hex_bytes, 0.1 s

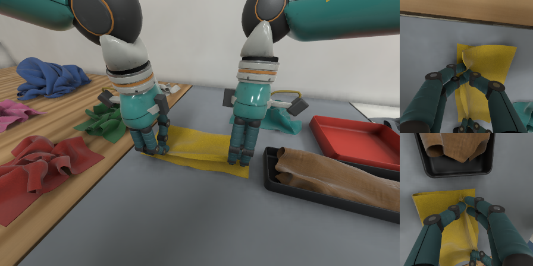R 79 220 202, -7 97 -23, -29 -24 -93, 0, tips 0 -9 146, 12 5 147, -12 7 148. L -88 221 237, 5 99 15, 28 -16 95, 0, tips 0 2 145, 12 -8 147, -12 -1 145. Base. Head 0 38. Camera 249, 0 62 79, 100 0 0

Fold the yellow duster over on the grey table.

80380E80580F800805CC38007B980680084E8008008458008057EA7FD80E8047FFD008008428058007C08088007C7806800800800800800
